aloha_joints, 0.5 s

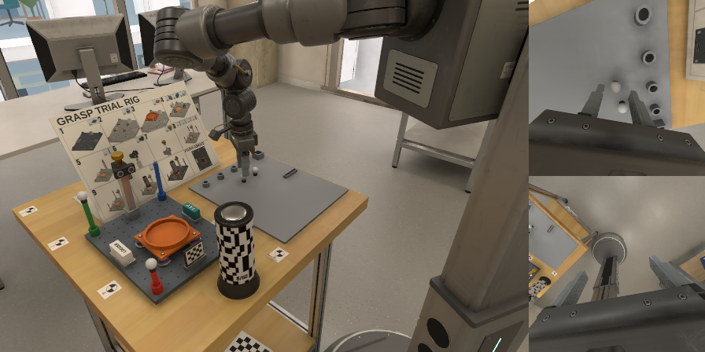R joints 134 35 -89 141 -76 42 -159, 330 -201 489, 0 0 -100, 0 -100 0, 110. L joints 75 45 -111 94 -59 -13 46, 469 355 55, 0 0 -100, 100 -2 0, 44. Torso joints 943. Base. Camera -428 604 601, 80 -28 -53, -34 -94 -1
[1.305, 0.793, -1.932, 1.640, -1.030, -0.219, 0.799, 0.40, 2.334, 0.615, -1.555, 2.458, -1.325, 0.738, -2.768, 1.00, 0.943, 0.000, 0.000, 0.000]

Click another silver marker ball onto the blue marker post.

[1.266, 0.780, -1.935, 1.600, -0.993, -0.229, 0.771, 0.40, 2.334, 0.616, -1.555, 2.457, -1.325, 0.738, -2.769, 1.00, 0.943, 0.000, 0.000, 0.000]
